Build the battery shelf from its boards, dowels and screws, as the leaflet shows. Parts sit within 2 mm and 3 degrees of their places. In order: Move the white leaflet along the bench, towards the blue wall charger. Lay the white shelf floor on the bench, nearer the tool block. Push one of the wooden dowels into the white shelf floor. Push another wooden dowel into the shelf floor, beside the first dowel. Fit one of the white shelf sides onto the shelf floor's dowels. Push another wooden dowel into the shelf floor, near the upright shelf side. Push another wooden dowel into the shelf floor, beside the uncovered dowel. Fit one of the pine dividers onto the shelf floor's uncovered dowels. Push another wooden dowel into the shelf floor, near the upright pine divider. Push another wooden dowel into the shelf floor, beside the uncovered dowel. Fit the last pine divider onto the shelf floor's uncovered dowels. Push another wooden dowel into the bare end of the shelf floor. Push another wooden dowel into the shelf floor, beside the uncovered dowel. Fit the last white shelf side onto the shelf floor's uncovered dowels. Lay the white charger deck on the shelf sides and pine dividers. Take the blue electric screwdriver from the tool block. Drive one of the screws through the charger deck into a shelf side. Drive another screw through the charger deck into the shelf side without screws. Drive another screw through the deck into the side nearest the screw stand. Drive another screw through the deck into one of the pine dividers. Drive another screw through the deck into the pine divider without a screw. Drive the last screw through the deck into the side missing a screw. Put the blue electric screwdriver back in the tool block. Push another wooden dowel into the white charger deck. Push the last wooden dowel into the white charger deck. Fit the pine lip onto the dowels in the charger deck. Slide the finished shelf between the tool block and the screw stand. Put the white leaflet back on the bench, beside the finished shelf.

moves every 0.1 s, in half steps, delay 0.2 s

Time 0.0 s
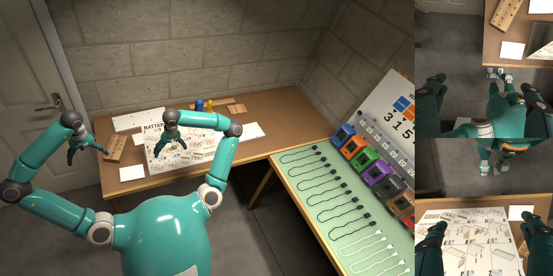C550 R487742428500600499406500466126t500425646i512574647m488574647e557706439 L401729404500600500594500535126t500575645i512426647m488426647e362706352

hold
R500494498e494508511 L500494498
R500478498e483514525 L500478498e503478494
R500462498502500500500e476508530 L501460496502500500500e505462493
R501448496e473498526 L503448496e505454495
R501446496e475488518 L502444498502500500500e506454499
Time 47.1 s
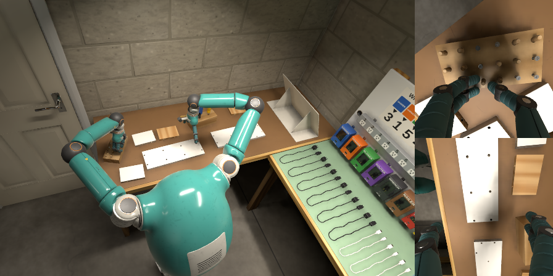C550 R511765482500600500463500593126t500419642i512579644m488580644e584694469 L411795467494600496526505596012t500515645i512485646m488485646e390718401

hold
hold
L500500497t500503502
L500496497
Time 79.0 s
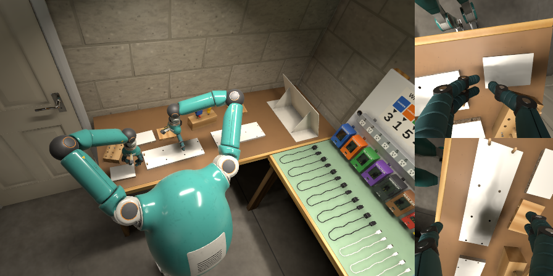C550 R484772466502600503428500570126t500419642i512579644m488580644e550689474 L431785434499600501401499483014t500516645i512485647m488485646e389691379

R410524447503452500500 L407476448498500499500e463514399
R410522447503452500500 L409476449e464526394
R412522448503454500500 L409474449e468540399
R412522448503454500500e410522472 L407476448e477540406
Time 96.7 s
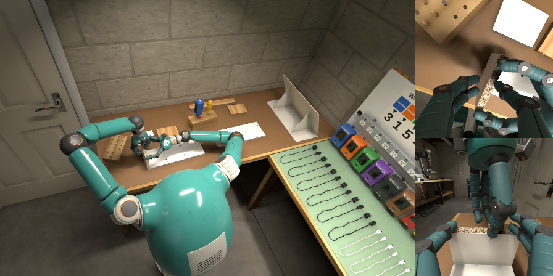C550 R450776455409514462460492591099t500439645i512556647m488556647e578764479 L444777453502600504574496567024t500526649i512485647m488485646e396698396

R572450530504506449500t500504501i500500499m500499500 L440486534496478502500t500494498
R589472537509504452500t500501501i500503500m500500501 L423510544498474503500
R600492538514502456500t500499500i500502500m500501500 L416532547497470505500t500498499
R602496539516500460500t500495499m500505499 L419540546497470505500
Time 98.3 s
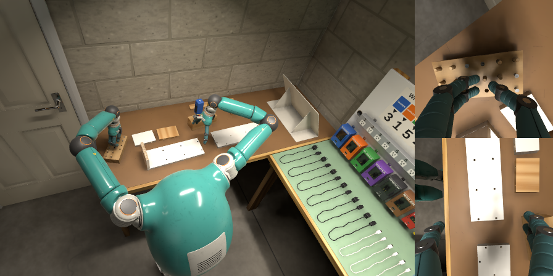C550 R530765484484599494463499593126t500422643i512577645m488577645e609714460 L404792474495600494525507596014t500517646i512485647m488485646e397714406

R531502512506500485500
R514502505
hold
hold
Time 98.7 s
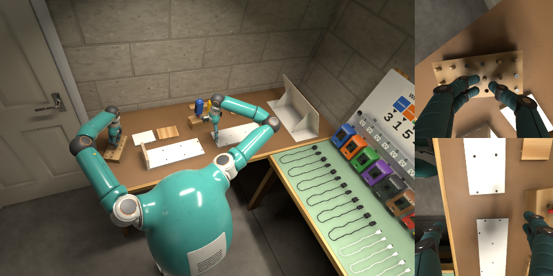C550 R541765488500600500463500593126t500422643i512577645m488577645e610713459 L404792474495600494526507596014t500517646i512485647m488485646e397714406

hold
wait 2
R497502500
hold
R500502500
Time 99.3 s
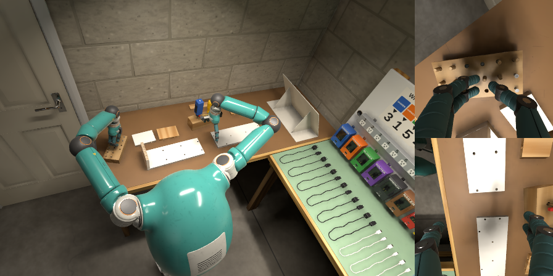C550 R541765488500600500463500593126t500422643i512577645m488577645e609714459 L404792474495600494526507596014t500517646i512485647m488485646e397714406

hold
hold
L500506500
L500512500
L499514502
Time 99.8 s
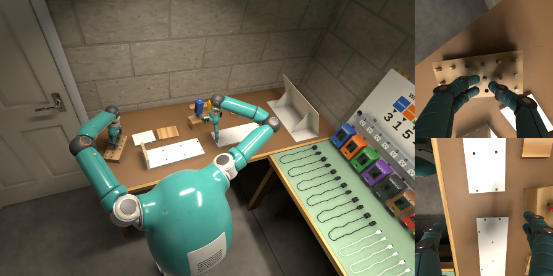C550 R541765488500600500463500593126t500422643i512577645m488577645e609714459 L404793474495600494526507596014t500517646i512485647m488485646e397715406

L500512500
L500508500
hold
hold
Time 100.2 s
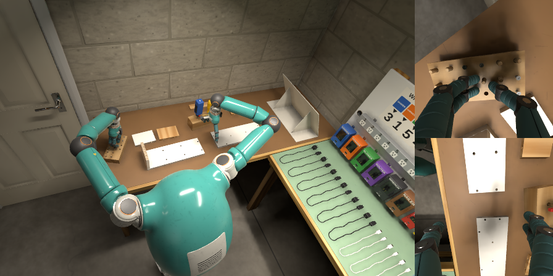C550 R541765488500600500463500593126t500422643i512577645m488577645e609714459 L404795474495600494526507596014t500517646i512485647m488485646e397716407

Lt500496500i500505500m500504500
Lt500495500
Lt500495500i500505500m500505500
Lt500495500i500506500m500505500
Lt500495500i500505500m500505500
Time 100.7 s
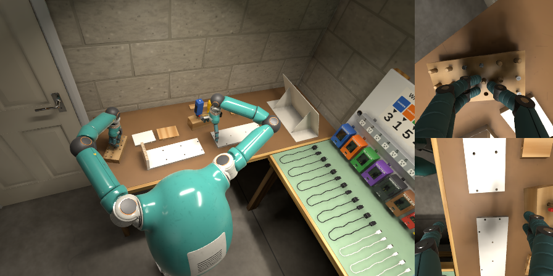C550 R541765488500600500463500593126t500422643i512577645m488577645e609714459 L404795475495600494526507596006t500512645i512489647m488488646e397716407

Lt500495500i500506500m500505500
Lt500501500i500501499m500505500
Lt500498498i500504498m500501499
hold
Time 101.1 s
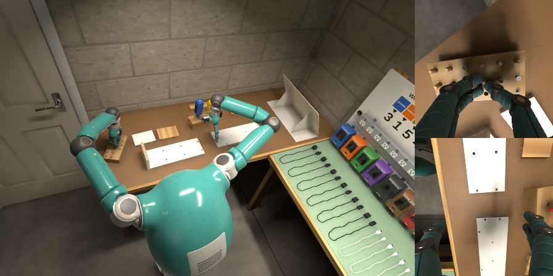C550 R541765488500600500463500593126t500422643i512577645m488577645e609714459 L404795475495600494526507596000t500509646i512491648m488493647e397716407

Lt500496499
Li500504499
L500492500
L500486500
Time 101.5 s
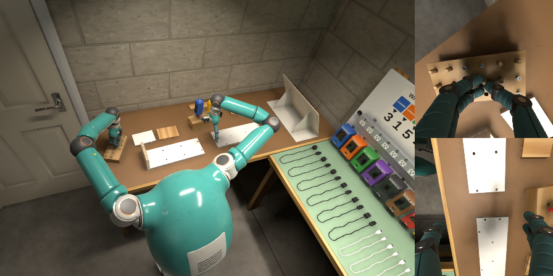C550 R541765488500600500463500593126t500422643i512577645m488577645e609714459 L404795474495600494526507596000t500509645i512491647m488494646e397716407

L500480500
L500480500
L500472500
L500468500
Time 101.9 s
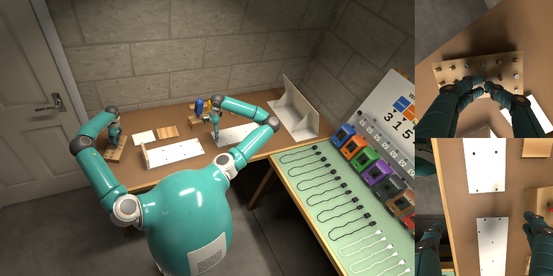C550 R541765488500600500463500593126t500422643i512577645m488577645e609714459 L404792474495600494526507596000t500509646i512491648m488494646e397715407

L500478500
hold
hold
L502474501
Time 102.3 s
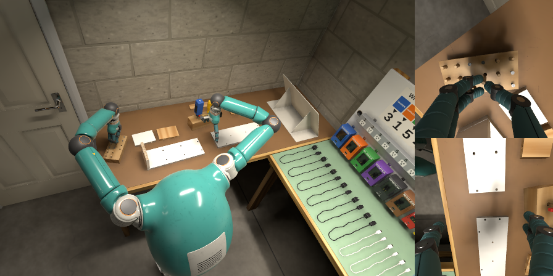C550 R541765488500600500463500593126t500422643i512577645m488577645e609714459 L404787474495600494526507596000t500509646i512491648m488494646e397712406

L508448499
L538436497e518458498
L572440499
L592444501
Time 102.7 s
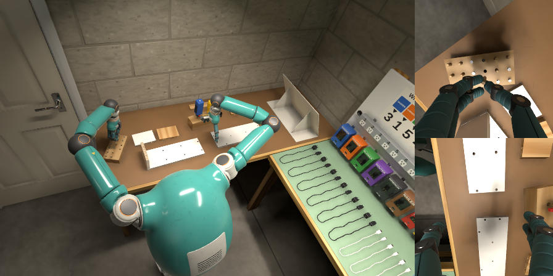C550 R541765488500600500463500593126t500422643i512577645m488577645e609714459 L405780474495600494525507596000t500509646i512491648m488494646e398710405

L599454498
L604466497500500500500
L604482497
L609492498
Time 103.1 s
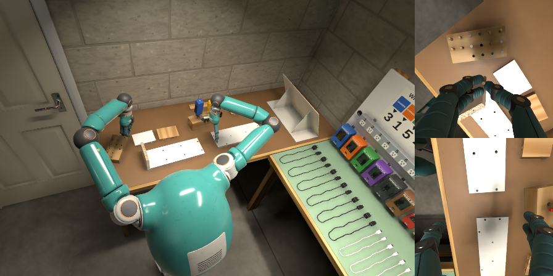C550 R541766488500600500463500593126t500422643i512577645m488577645e609713459 L428768474494600494526507596000t500509646i512491648m488494646e407700408

L610500499
L610508499
L602522498e557500527
L584550498e549508524
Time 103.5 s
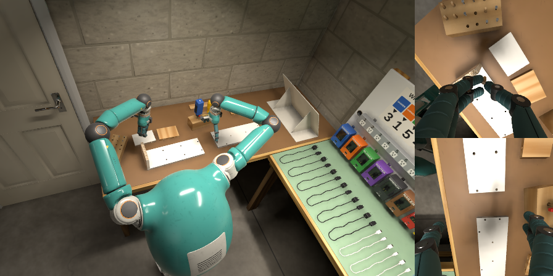C550 R541765488500600500463500593126t500422643i512577645m488577645e609713459 L452768474494600494526507596000t500509646i512491648m488494646e418698413

L569576499503500500500e538526529
L558588501
L552586499
L539560500
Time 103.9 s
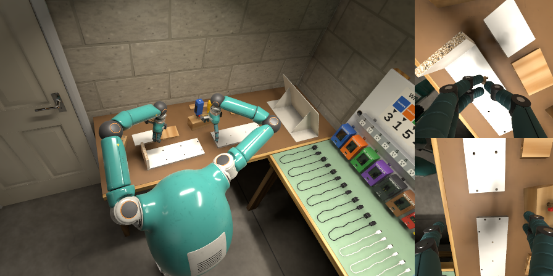C550 R541766488500600500463500593126t500422643i512577645m488577645e609714459 L468782474494600495526506596000t500509646i512491648m488494646e428703420

L527542499
L513520499
L503506500
hold
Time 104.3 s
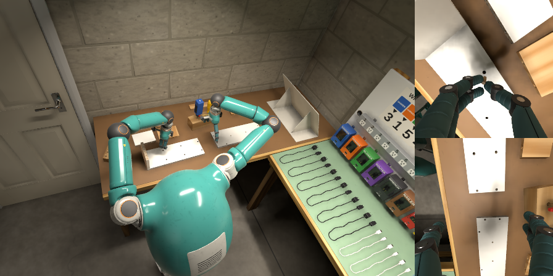C550 R541765488500600500463500593126t500422643i512577645m488577645e609714459 L474792474494600495526506597000t500509646i512491648m488494646e432708423

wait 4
L497506500499500502500
L493514500499500504500
L492516501498500506500
L493514500
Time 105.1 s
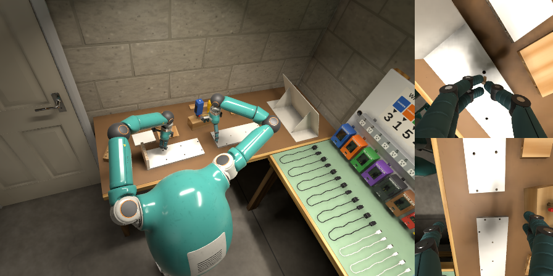C550 R541765488500600500463500593126t500422643i512577645m488577645e609714459 L474792474494600495525506597000t500509646i512491648m488494646e432709423

L496514499498500503500
L498512499
L503510500
L503510500
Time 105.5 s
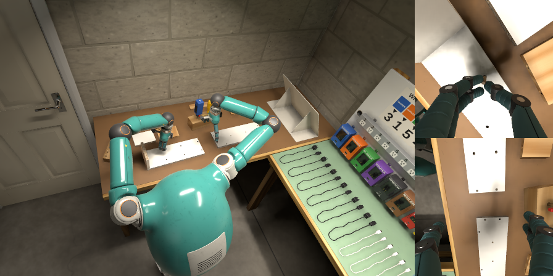C550 R541765488500600500463500593126t500422643i512577645m488577645e609714459 L472796474490599494525508596000t500509646i512491648m488494646e433711424

L500506500
hold
hold
hold
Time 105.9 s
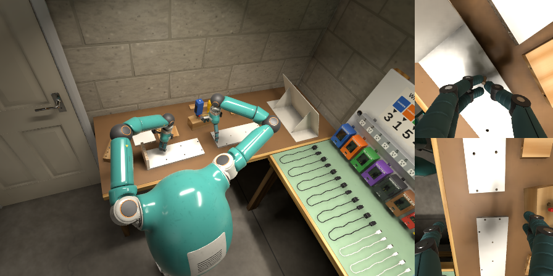C550 R541766488500600500463500593126t500422643i512577645m488577645e609714459 L473797474490599494525508596000t500509646i512491648m488494646e433711424

hold
L500506500
L500508500t500498499
Lt500499500i500501500
Lt500501500i500499500m500499500
Lt500503500i500498500m500497500
Lt500504500i500496500m500496500
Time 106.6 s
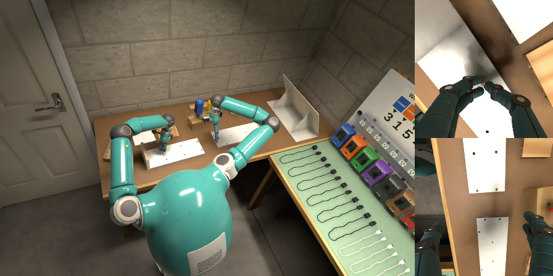C550 R541766488500600500463500593126t500422643i512577645m488577645e609714459 L473798474490599494525508596000t500509646i512491648m488494646e433712424

Lt500505500i500495500m500495500
Lt500505500i500494500m500495501
Li500497499m500495501
hold
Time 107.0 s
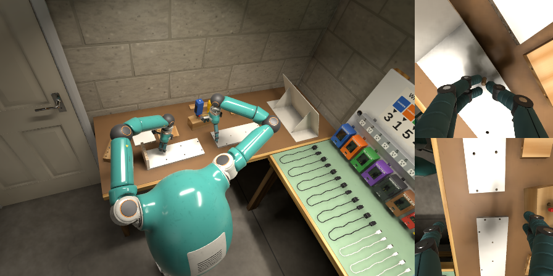C550 R541765488500600500463500593126t500422643i512577645m488577645e609714459 L473798473490599494525508596008t500514646i512487648m488490646e433712425

L500500500
L500498500
L500484500
L498470499501500498500
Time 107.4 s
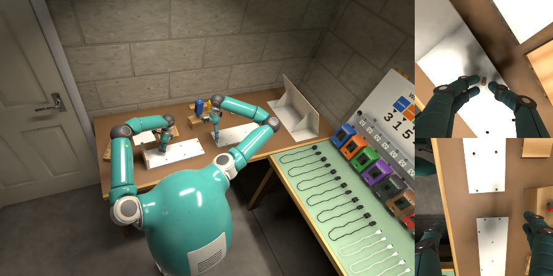C550 R541765488500600500463500593126t500422643i512577645m488577645e609714459 L473798473490599494525508596014t500516646i512485647m488486646e433712424

L492470490506500492500
L486480478509500487500
L485494480508500489500
L490508486504502491500
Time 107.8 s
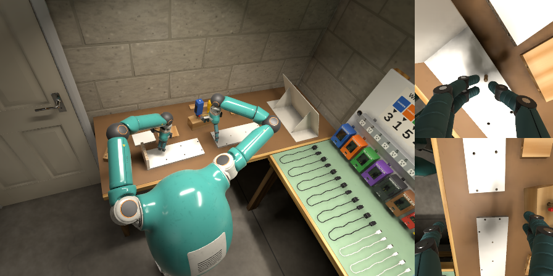C550 R541766488500600500463500593126t500422643i512577645m488577645e609714459 L472793472494600497525504597014t500516646i512485647m488486646e430708423

L496516492502500494500
L498518499
L500522500
L498526499
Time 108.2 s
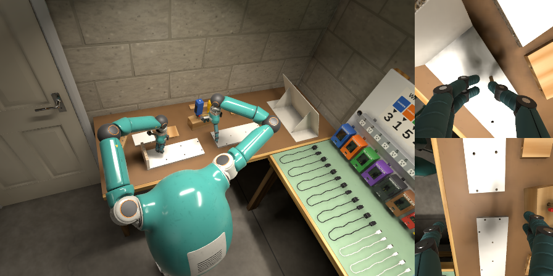C550 R541765488500600500463500593126t500422643i512577645m488577645e609714459 L470794470500600501526499597013t500515645i512485647m488485646e423707420

L500528497
L498530496t500503501
Lt500504502
L497524493t500505503
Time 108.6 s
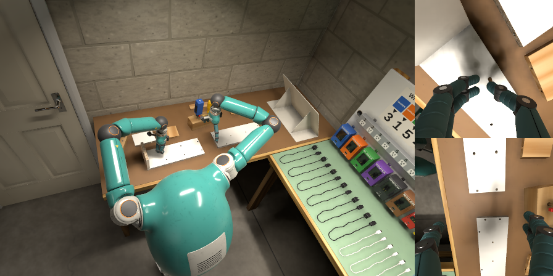C550 R541765488500600500463500593126t500422643i512577645m488577645e609714459 L470796470500600502526498597011t500513644i512485647m488485646e423708420

Lt500506504
hold
L497520493t500507504
L497500493t500508504
L495472494t500508504
L483436503t500506503
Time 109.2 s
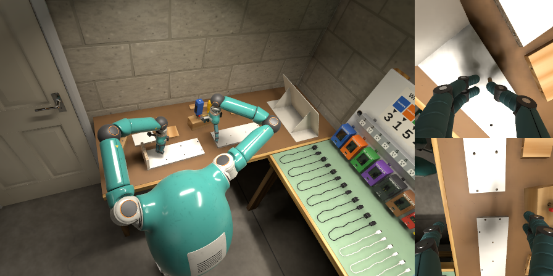C550 R541766488500600500463500593126t500422643i512577645m488577645e609714459 L470796470501600502526498597012t500514644i512485647m488485646e422708420

L468408507498500503500t500499500e490454476
L453406508t500496498e484456474
L439418511496500502500e476468471
L418454516e469488478
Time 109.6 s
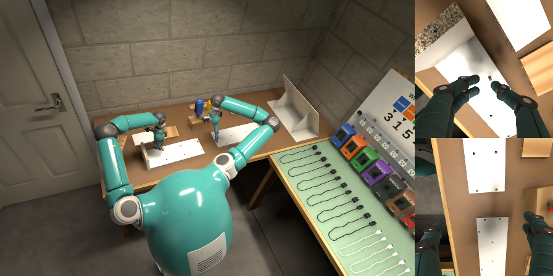C550 R541765488500600500463500593126t500422643i512577645m488577645e609713459 L465781470499600500526500597018t500520648i512485647m488485646e419700415

L400484521498500503500e463506484
L392494522t500499500
L391504519498500503500
L393512521
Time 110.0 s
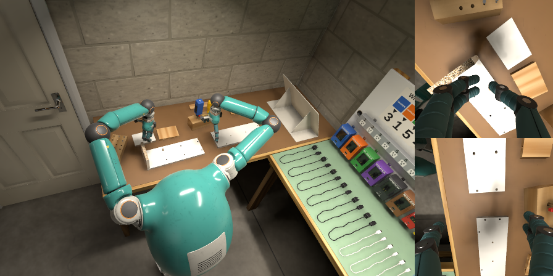C550 R541765488500600500463500593126t500422643i512577645m488577645e609714459 L447772474497600499526502597014t500517646i512485647m488485646e411699411

L397522521498500503500
L399536520
L404546519499500502500
L410554518
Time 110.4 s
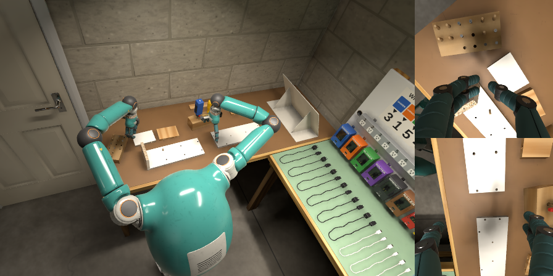C550 R541765488500600500463500593126t500422643i512577645m488577645e609714459 L424776478496600497526504597014t500516646i512485647m488485646e405706409

L423554517499500504500
L452550510
L482540505
L497522500
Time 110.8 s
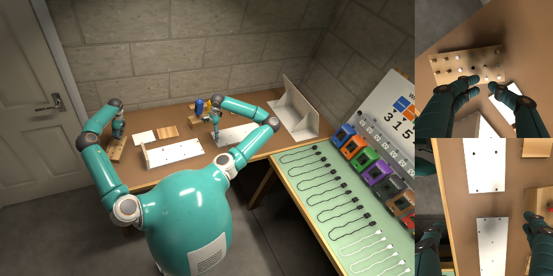C550 R541765488500600500463500593126t500422643i512577645m488577645e609714459 L405787482495600496526506597014t500516646i512485647m488485646e402716411

hold
hold
hold
hold
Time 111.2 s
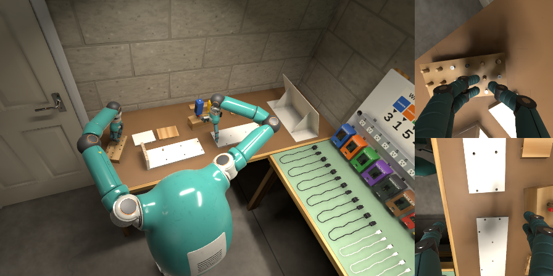C550 R541765488500600500463500593126t500422643i512577645m488577645e609714459 L404791482494600496526505597014t500516646i512485647m488485646e402717411

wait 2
L500508500
L499516502
L502522501
L502518501
L500510500
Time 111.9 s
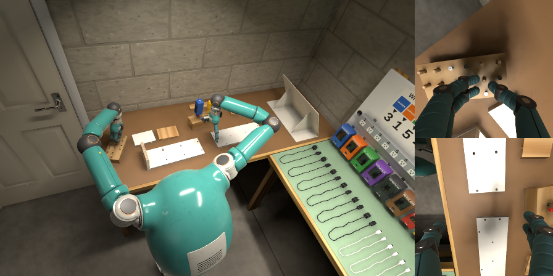C550 R541765488500600500463500593126t500422643i512577645m488577645e609714459 L404794482494600496525505597014t500516646i512485647m488485646e402719412

hold
Lt500495500i500505500m500504500
Li500506500m500505500
Lt500494500
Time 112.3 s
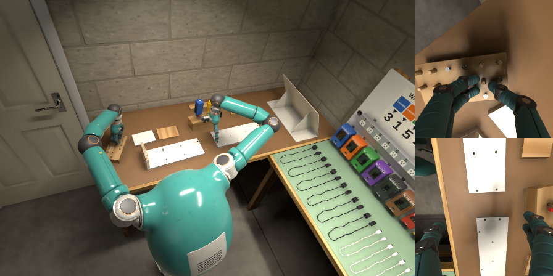C550 R541765488500600500463500593126t500422643i512577645m488577645e609714459 L405795482494600496526505597012t500515646i512485647m488486647e402719412

Lt500494500i500506500m500505500
Lt500495500i500506500m500505500
Lt500499500i500501500m500505500
Lt500498499i500503499m500501500
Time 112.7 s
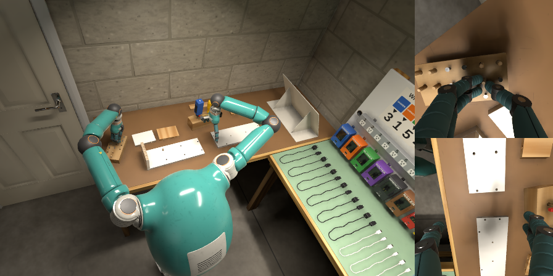C550 R541765488500600500463500593126t500422643i512577645m488577645e609714459 L405795482494600496526505597001t500509646i512491648m488492647e402719412

Lt500497498i500504498m500500499
hold
hold
hold
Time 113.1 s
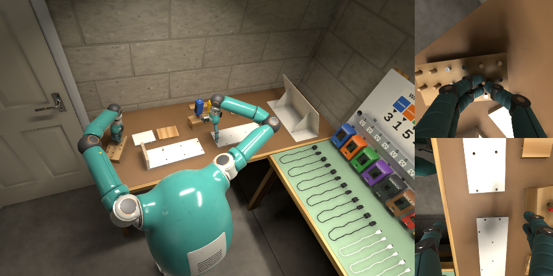C550 R541766488500600500463500593126t500422643i512577645m488577645e609714459 L404795482494600496525505597000t500509646i512491647m488494646e402719412

L500492500
L502484501
L502480501
L500480500
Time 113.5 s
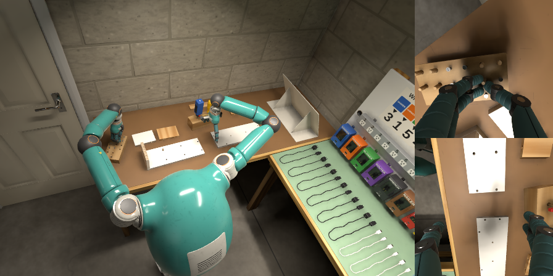C550 R541765488500600500463500593126t500422643i512577645m488577645e609714459 L405793482494600496526505597000t500509645i512491647m488493646e402718412

L500472500
L500468500
L500478500
hold
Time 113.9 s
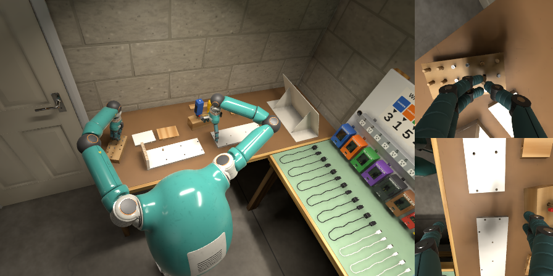C550 R541765488500600500463500593126t500422643i512577645m488577645e609714459 L405788482494600496526505597000t500509645i512491647m488493646e402716411

hold
hold
L500476500
L507452497e508470499
L535440488
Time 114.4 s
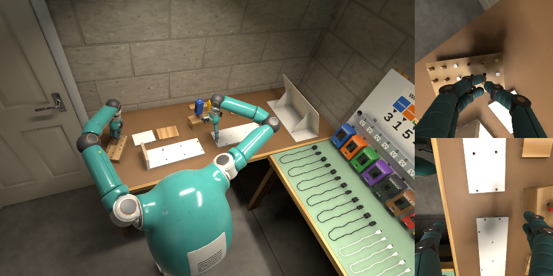C550 R541766488500600500463500593126t500422643i512577645m488577645e609714459 L405787482494600496525505597000t500509645i512491647m488493646e402715411

L566444478
L584450473
L591458471498500499500
L596470467
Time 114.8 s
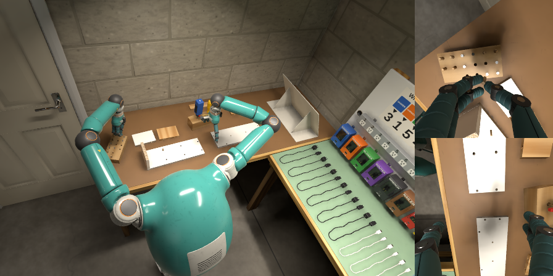C550 R541765488500600500463500593126t500422643i512577645m488577645e609713459 L414774479494600496526505597000t500509645i512491647m488493646e404704408

L599482466
L601490468
L601496468e536472508
L601500468
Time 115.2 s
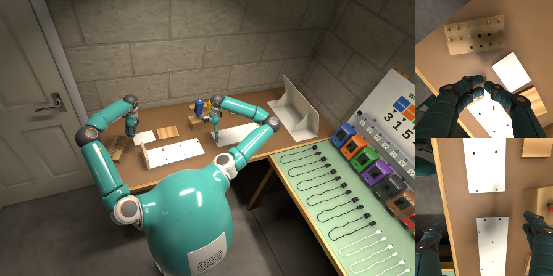C550 R541766488500600500463500593126t500422643i512577645m488577645e609714459 L432769473494600496526505597000t500509645i512491647m488493646e407699407

L599502466
L599508466
L595522469
L582548474
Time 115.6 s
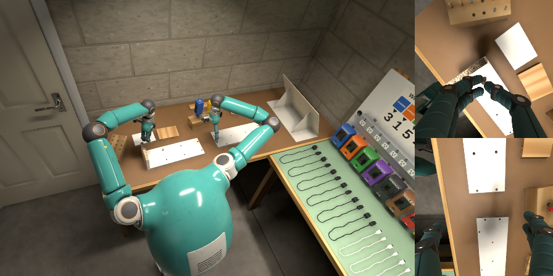C550 R541766488500600500463500593126t500422643i512577645m488577645e609714459 L454768466494600496525505597000t500509645i512491647m488493646e415694409

L565570480
L557582481
L550576484
L538558487
